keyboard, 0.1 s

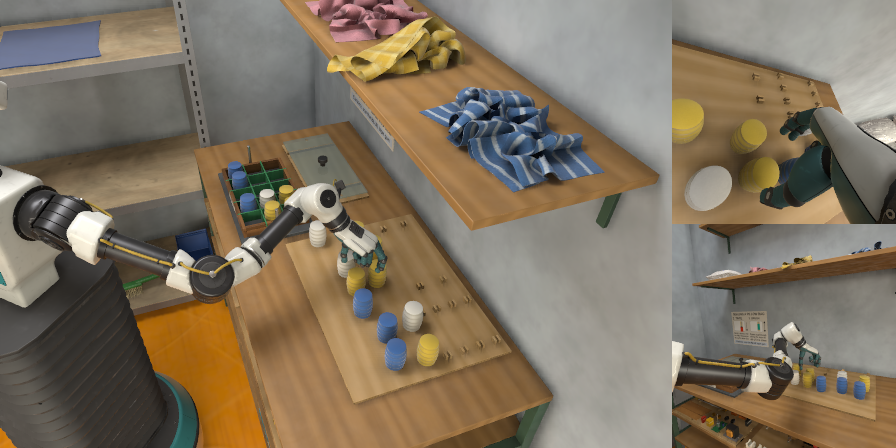R 67 998 1008, 0 100 1, 96 0 -29, 76, tips 15 1 125, 24 92 126, 6 92 126, -10 40 66, -21 39 60. Base. Camera 1116, 0 65 76, 100 0 0

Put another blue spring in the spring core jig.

> d8 f1 s20 e4
